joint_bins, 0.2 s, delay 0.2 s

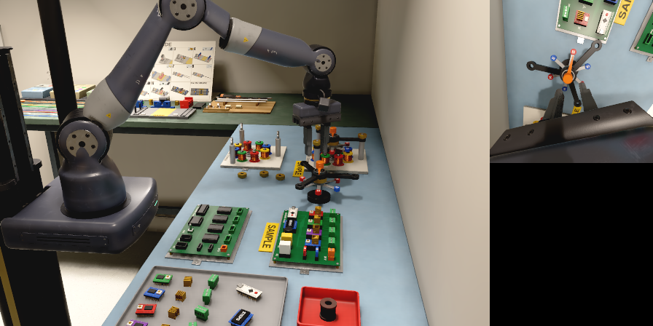R joints -18 46 62 -1 71 81, 585 171 133, 1 -1 -100, -89 -46 0, 32. Torso joints 512. Base. Camera 570 -952 540, -14 92 -37, 99 14 -3

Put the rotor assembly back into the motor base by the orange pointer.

130 128 127 129 128 139 74 128 128 128 128
